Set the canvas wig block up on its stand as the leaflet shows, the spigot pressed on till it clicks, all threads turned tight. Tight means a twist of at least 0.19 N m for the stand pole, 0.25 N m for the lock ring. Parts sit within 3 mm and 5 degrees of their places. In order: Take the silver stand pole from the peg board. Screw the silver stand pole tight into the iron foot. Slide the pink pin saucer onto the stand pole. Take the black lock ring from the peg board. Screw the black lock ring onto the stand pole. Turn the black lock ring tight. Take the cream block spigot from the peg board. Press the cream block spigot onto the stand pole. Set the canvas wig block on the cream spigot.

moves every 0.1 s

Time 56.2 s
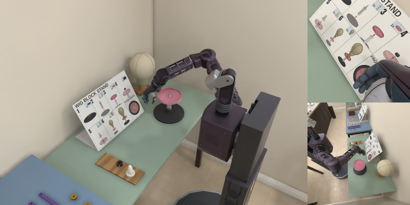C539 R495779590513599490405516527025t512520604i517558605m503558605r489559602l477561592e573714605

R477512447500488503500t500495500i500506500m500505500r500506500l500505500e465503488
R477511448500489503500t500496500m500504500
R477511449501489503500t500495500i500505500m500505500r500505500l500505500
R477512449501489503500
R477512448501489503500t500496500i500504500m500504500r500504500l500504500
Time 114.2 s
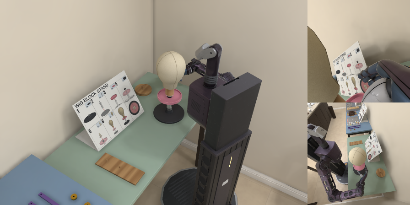C539 R532767635468512406405500532078t513494605i517584606m503585605r490585602l477583588e622780632

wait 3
R500500499
hold
R500501499
hold
hold
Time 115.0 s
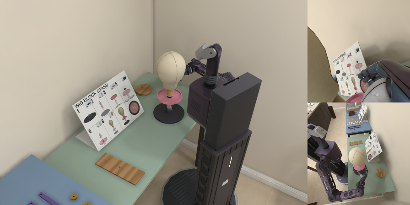C539 R532767635468512406405500532078t513494605i517584605m503585605r490585602l477583588e622780632

hold
hold
hold
hold
hold
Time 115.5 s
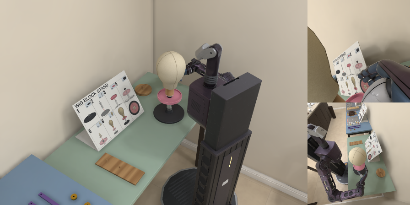C539 R532767635468512406405500532078t513494605i517584605m503585605r490585602l477583588e622780632

hold
hold
hold
hold
hold
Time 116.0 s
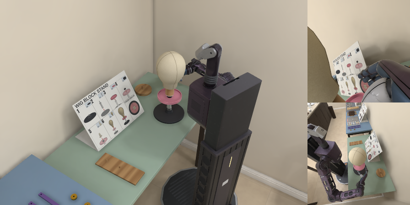C539 R532767635468512406405500532078t513494605i517584605m503585605r490585602l477583588e622780632

done
